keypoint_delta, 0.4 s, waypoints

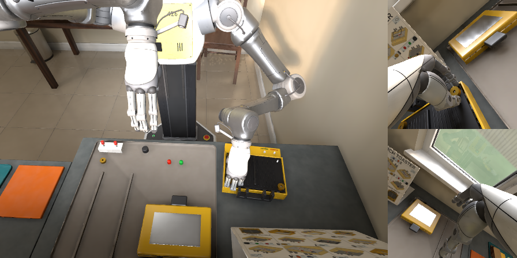R -96 393 392, 0 100 0, -4 0 -100, 104, tips 9 -10 133, 25 112 135, 7 113 135, -11 113 131. L 130 768 395, 0 100 0, 15 0 99, 20, tips 15 -31 135, 26 -67 136, 7 -67 136, -11 -44 71. Base. Camera 836, 0 77 64, 100 0 0

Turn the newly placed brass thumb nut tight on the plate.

R501500500 L498502499502500485504500519t501492498i499504500m500504500r500500499 B500500500
